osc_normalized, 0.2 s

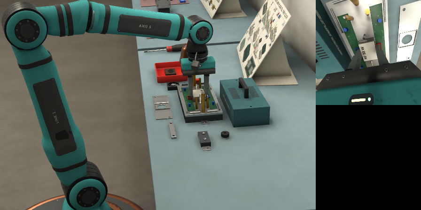R 497 -33 53, 0 0 -100, -94 35 0, 41. Base. Camera -269 -1447 782, 36 83 -43, 91 -42 -5

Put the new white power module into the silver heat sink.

[0.000, -0.006, 0.000, 0.000, 0.000, 0.000, 0.44, 0.000, 0.000, 0.000]
